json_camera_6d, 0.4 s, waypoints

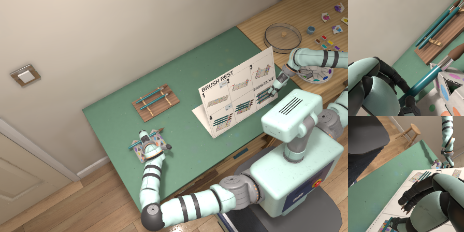R 476 -110 1311, 3 45 89, -80 54 -24, 22, tips 13 22 104, 18 57 105, 4 56 105. L -142 107 1355, -12 16 98, 52 85 -7, 3, tips 14 -26 90, 16 -45 92, 5 -38 53. Base. Camera 1285, -4 -45 -89
{"right": {"position": [0.476, -0.110, 1.311], "rotation": [0.593, 0.709, -0.381, -0.805, 0.541, -0.244], "gripper": 0.022, "thumb": [0.013, 0.022, 0.104], "index": [0.018, 0.057, 0.105], "middle": [0.004, 0.056, 0.105]}, "left": {"position": [-0.142, 0.107, 1.355], "rotation": [0.844, -0.503, 0.185, 0.522, 0.850, -0.071], "gripper": 0.003, "thumb": [0.014, -0.026, 0.090], "index": [0.016, -0.045, 0.092], "middle": [0.005, -0.038, 0.053]}, "base": [0.000, 0.000, 0.000]}

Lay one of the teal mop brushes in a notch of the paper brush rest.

{"right": {"position": [0.476, -0.111, 1.312], "rotation": [0.593, 0.709, -0.381, -0.804, 0.542, -0.244], "gripper": 0.022, "thumb": [0.013, 0.022, 0.104], "index": [0.018, 0.057, 0.105], "middle": [0.004, 0.057, 0.105]}, "left": {"position": [-0.141, 0.108, 1.357], "rotation": [0.844, -0.503, 0.186, 0.522, 0.850, -0.072], "gripper": 0.004, "thumb": [0.014, -0.025, 0.090], "index": [0.016, -0.047, 0.092], "middle": [0.005, -0.038, 0.053]}, "base": [0.000, 0.000, 0.000]}
